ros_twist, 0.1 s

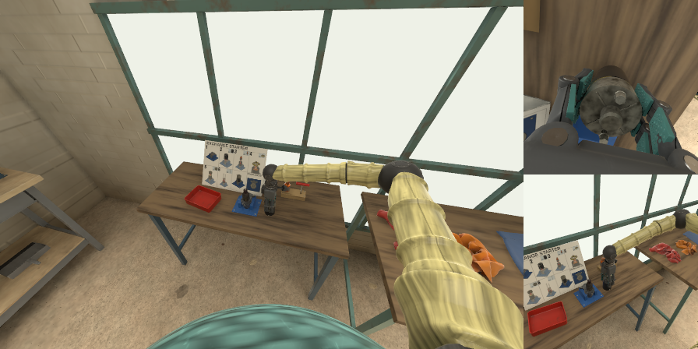R 770 -121 63, 0 0 -100, -95 32 0, 60. Camera 135 -9 827, 76 -8 -64, -10 -99 0

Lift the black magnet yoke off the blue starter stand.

twist: {linear: {x: 0.000, y: 0.000, z: 0.000}, angular: {x: 0.00, y: 0.00, z: 0.00}}
gripper: {position: 0.051}
